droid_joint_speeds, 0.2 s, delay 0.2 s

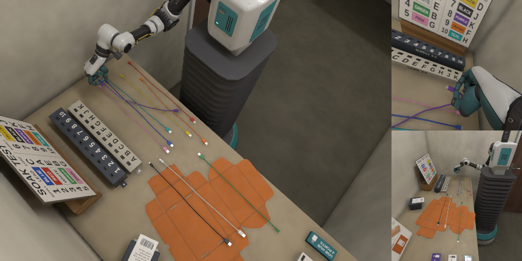R joints 1 26 112 24 -70 25, 465 -315 956, 8 21 -97, 98 -18 4, 0, tips 18 38 106, 19 52 108, 6 44 66, -10 42 58, -22 41 53. Torso joints 458. Base. Camera 755 381 2041, -36 -20 -91, -68 73 11

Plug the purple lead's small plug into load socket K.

[0.02, 0.03, -0.07, 0.21, 0.10, -0.73, 1.00, 0.000, 0.000, 0.000, 0.000, 0.000, 0.000, 0.000, 0.000, 0.000, 0.000, 0.000, 0.000, 0.000, 0.000, 0.000, 0.000, 0.000, 0.000, 0.00]
